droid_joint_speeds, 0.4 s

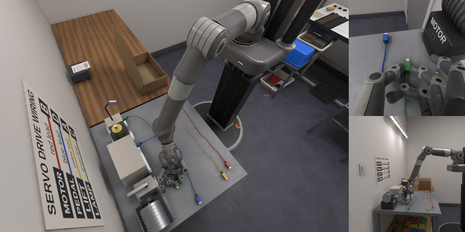R joints -14 74 -6 85 -68 -49 135, 684 278 823, 24 66 -71, 94 -34 0, 11, tips 0 -17 177, 30 66 178, 0 17 176, -30 -25 119. Torso joints 913. Camera 800 399 1669, -33 -42 -84, -80 61 1

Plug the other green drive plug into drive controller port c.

[0.00, 0.00, 0.00, 0.00, 0.00, 0.00, 0.00, 1.00, 0.000, 0.003, -0.003, 0.000, 0.000, 0.000, 0.000, 0.000, 0.000, 0.000, 0.000, 0.000, 0.000]
